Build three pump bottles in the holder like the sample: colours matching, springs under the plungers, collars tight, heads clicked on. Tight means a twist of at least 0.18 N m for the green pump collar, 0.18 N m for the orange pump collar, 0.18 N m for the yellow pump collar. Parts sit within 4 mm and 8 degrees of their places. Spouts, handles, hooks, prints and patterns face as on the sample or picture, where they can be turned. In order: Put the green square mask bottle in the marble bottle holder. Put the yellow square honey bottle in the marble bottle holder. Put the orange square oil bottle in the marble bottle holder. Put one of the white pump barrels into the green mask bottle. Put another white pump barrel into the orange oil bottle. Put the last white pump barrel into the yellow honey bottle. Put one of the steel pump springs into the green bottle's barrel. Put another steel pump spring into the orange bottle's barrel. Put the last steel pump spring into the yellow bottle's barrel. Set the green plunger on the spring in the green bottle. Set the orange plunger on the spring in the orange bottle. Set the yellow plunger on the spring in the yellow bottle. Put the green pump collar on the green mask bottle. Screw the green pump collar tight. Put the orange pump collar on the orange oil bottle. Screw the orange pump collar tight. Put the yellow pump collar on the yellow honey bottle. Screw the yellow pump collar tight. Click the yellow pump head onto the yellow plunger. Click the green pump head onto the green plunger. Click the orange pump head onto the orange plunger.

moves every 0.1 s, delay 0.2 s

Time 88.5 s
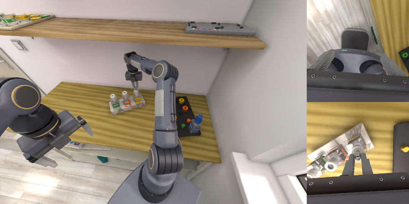C548 R468643415500600500600500496015e514570353 L437594284500600500559500581110e438533206 E446547

hold
hold
hold
R500499499500500500510
hold
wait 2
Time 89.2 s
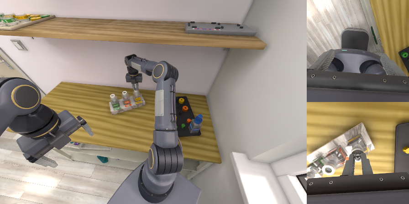C548 R468645415500600500600500496021e514571354 L437594284500600500559500581110e438533206 E446547

hold
hold
R503492496
R508487492
R519489481
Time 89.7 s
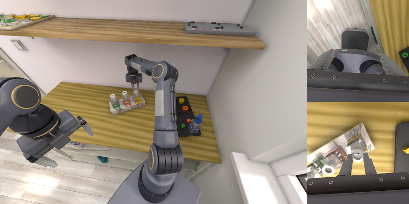C548 R468645415500600500600500496025e515570353 L437594284500600500559500581110e438533206 E446547

R530495471
R540502462
R545508456
R548511453e527472462
R549513452e522474461
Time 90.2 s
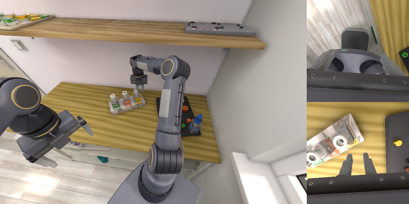C548 R483643402500600500600500496025e527556340 L437594284500600500559500581110e438533206 E446547

R549515453e514476461
R547516455e507479463
R547516454e502481465
R548516453
R547516455
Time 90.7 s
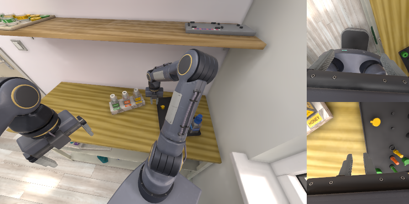C548 R511652375500600500600500496025e534543319 L437594284500600500559500581110e438533206 E446547

R547518455500500500500
R545518456
R541517460
R531514470
R520511481
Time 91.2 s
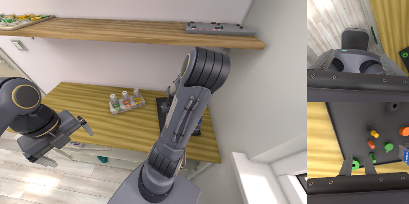C548 R535662352500600500600500496025e531538309 L437594285500600500559500581110e438533206 E446547

R509506490
hold
R500499499
hold
hold
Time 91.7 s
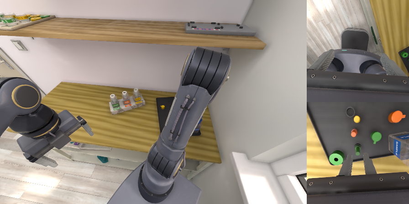C548 R541665347500600500600500496025e532538309 L437594285500600500559500581110e438533206 E446547

hold
hold
R500500500
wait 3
R500509499
R500518499
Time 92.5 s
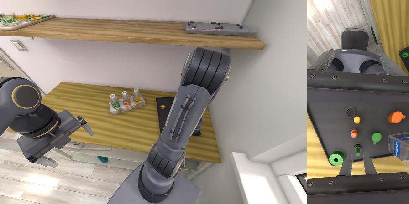C548 R541666347500600500600500496025e532538309 L437594285500600500559500581110e438533206 E446547

R500521499
R500516499
R499509498
hold
hold
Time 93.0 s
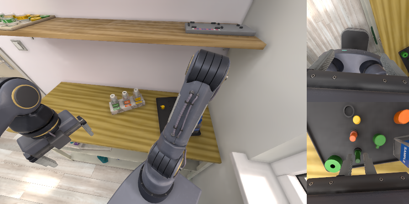C548 R541674347500600500600500496025e537543317 L437594284500600500559500581110e438533206 E446547

R500499499500500500483
hold
hold
hold
hold
hold
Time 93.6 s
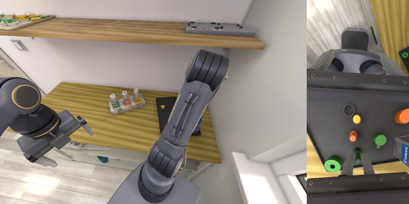C548 R541674347500600500600500496011e537543317 L437594284500600500559500581110e438533206 E446547

hold
R500499499500500500497
R500499499500500500497
R500499499500500500497
R500499499501500500497
R500499499501500500497
R500499499500500500497
R500500499500500500497
R500498499500500500497
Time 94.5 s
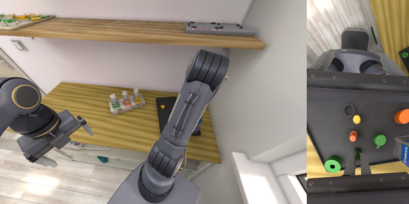C548 R541674347500600500600500496011e537543317 L437594285500600500559500581110e438533206 E446547

R500490498500500500497
R499483499500500500504
R492481502
R484483507
R470483513
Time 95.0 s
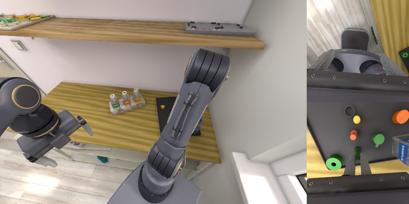C548 R539668347500600500600500496011e534540312 L437594284500600500559500581110e438533206 E446547

R457481519
R448480522
R445481523
R444482524
R443482525e504510521
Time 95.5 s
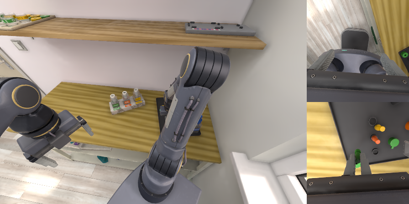C548 R517659358501600500600499497011e532539311 L437594285500600500559500581110e438533206 E446547

R443482525e503513527
R445483524e499515531
R444483524
R443483524
R444483524
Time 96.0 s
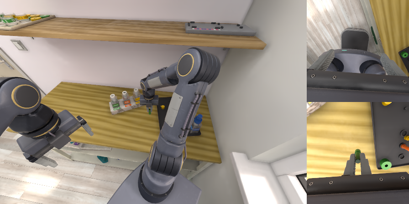C548 R486649372500600500600500496011e531546326 L437594284500600500559500581110e438533206 E446547

R445484524
R443483524
R444483523e468524530
R444483524e463527527
R446484524e456527522
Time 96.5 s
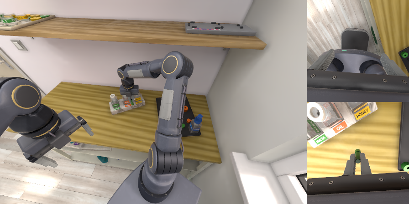C548 R455641385500600499600500496011e517558344 L437594284500600500559500581110e438533206 E446547

R446485524e451528517
R452487521e452527512
R463493516e460524507
R476499510e472518503
R489500505
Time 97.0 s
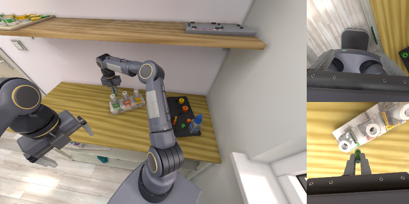C548 R431634397500600499600500496011e493572352 L437594284500600500559500581110e439533206 E446547

hold
hold
hold
hold
hold
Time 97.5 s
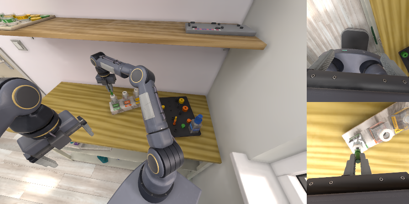C548 R426635399500600500600500496011e490574353 L437594284500600500559500581110e439533206 E446547

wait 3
R500503498
R500507498
R500509498
R501509499
R501511498
R500513498
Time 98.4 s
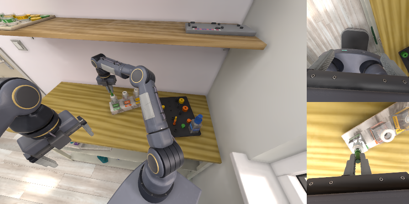C548 R426638399500600500600500496011e490575353 L437594284500600500559500581110e439533206 E446547

R500512499
R500510499
R501507499
hold
hold
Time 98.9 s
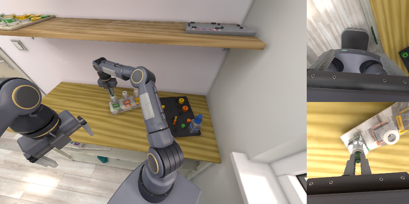C548 R426643399500600500600500497011e490577354 L437594284500600500559500581110e439533206 E446547

R501500499
R501499499500500500512
hold
hold
hold
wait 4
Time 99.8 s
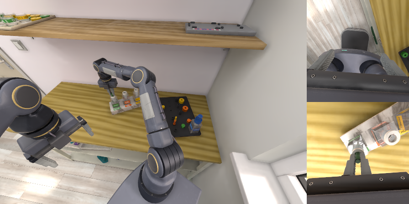C548 R426643399500600500600500497022e491576354 L437594284500600500559500581110e439533206 E446547

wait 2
R500488498
R501477498
R504468498
R509466496
R520477492
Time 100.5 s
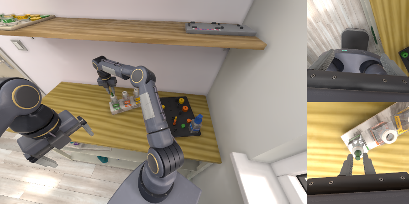C548 R427637399500600500600500496023e491574352 L437594284500600500559500581110e439533206 E446547

R533495487e535481496
R547508483e548478493
R556514480e551475486
R560517478e548475480
R559517478e543477477
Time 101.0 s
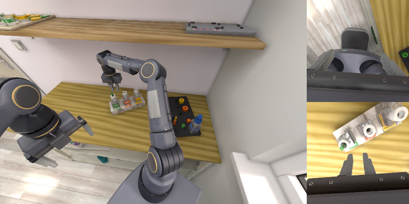C548 R446633392500600500600500496023e510562347 L437594284500600500559500581110e438533206 E446547

R558517478e537478474
R560518478e532479471
R559518478e525481469
R559517478e520482468
R559517478
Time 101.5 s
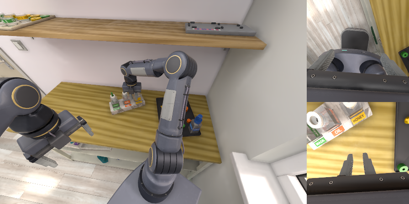C548 R475642382499600500600501496023e529550332 L437594284500600500559500581110e438533206 E446547

R558517478
R560518478
R558517479
R559518478
R558518479
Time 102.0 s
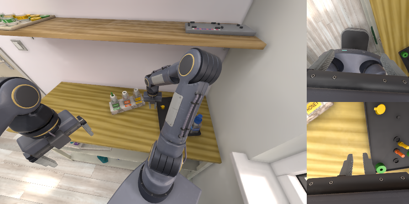C548 R507652371499600500600501497023e534542317 L437594284500600500559500581110e438533206 E446547

R554518480
R551518481
R538515486
R525512490
R512506495
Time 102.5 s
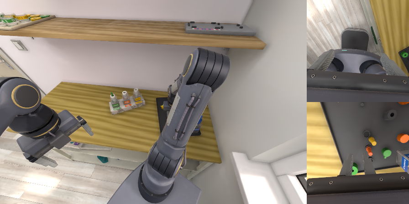C548 R536662361499600500600501496023e535541314 L437594285500600500559500581110e438533206 E446547

hold
hold
hold
R500499499
R500501499
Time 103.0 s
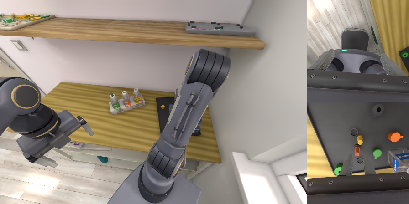C548 R540665359500600500600500496023e536542315 L437594284500600500559500581110e438533206 E446547

R499509498
R498517498e512509512
R499519499
R500516498
R500509498
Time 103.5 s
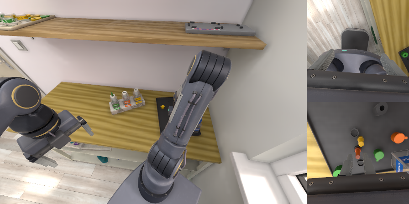C548 R540672359500600500600500496023e540545319 L437594284500600500559500581110e438533206 E446547

hold
R500499499
R500499499500500500485
hold
hold
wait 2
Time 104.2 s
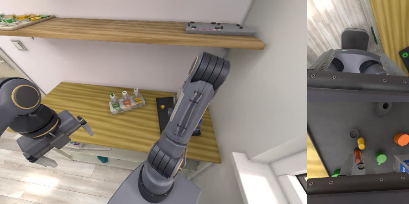C548 R540674359500600500600500497023e541547321 L437594284500600500559500581110e438533206 E446547

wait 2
R500499499500500500497
R500499499500500500497
R500499499501500500497
R500499499501500500497
R500499498500500499504
hold
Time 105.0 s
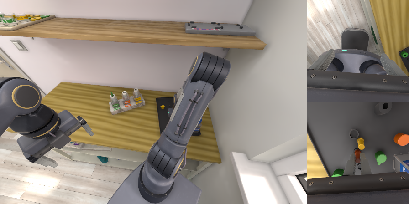C548 R540674359500600500600500497011e541546321 L437594284500600500559500581110e438533206 E446547

R500499499500500500500
hold
hold
R500490499
R498481499
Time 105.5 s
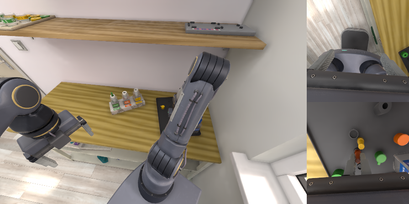C548 R540674359500600500600500496011e541546321 L437594284500600500559500581110e438533206 E446547

R491478503
R481479509
R467478517
R454475523
R446474526
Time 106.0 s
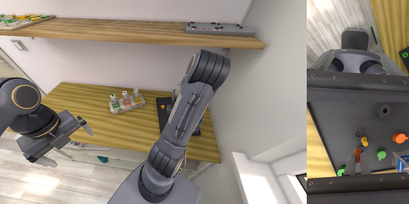C548 R534665362500600500600500496011e536542316 L437594284500600500559500581110e438533206 E446547

R445475527
R442475528
R442476528e498513524
R443477528e496516529
R445478528
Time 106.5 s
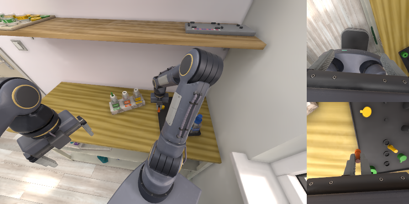C548 R505651377501600500600499497011e534545324 L437594284500600500559500581110e438533206 E446547

R443477528
R444478527
R443479527
R443481528
R445483527e461529530
